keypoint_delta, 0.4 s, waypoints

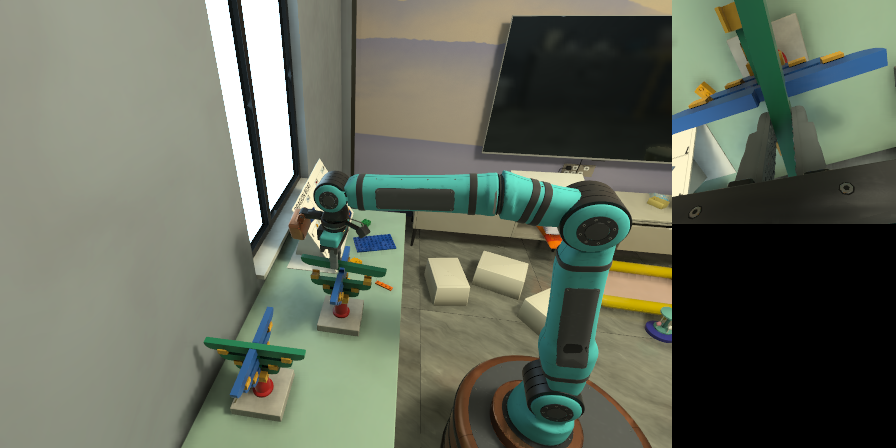R -11 654 778, 1 100 0, -29 0 -96, 15. Camera 1639, -1 56 83, 100 2 0

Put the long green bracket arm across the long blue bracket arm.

R494520519493500494503499506
